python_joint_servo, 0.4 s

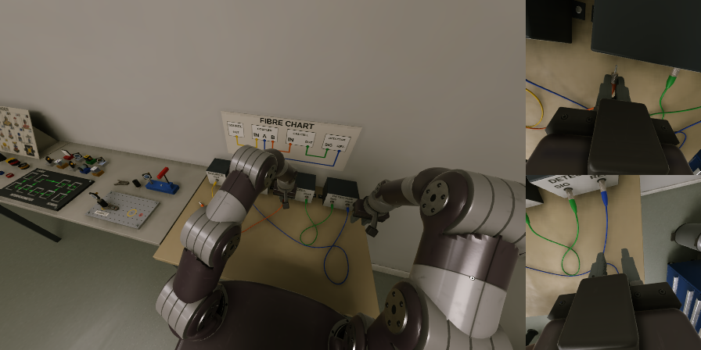R joints 11 11 25 105 5 27 -14, 453 -254 1011, 21 0 -98, -1 -100 0, 30. L joints -19 39 15 85 -9 28 26, 540 42 939, 22 0 -97, 0 -100 0, 11. Torso joints 733. Base. Camera 23 18 1611, 69 17 -71, 24 -97 0
right.servo_j([0.187, 0.197, 0.436, 1.829, 0.087, 0.475, -0.248])
right.gripper.move(0.030)
left.servo_j([-0.329, 0.689, 0.266, 1.483, -0.151, 0.493, 0.452])
left.gripper.move(0.011)
torso.move(0.733)
base.move(0.000, 0.000, 0.000)

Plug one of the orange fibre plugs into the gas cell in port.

right.servo_j([0.187, 0.197, 0.436, 1.829, 0.088, 0.475, -0.249])
left.servo_j([-0.322, 0.716, 0.263, 1.457, -0.148, 0.489, 0.443])
left.gripper.move(0.000)
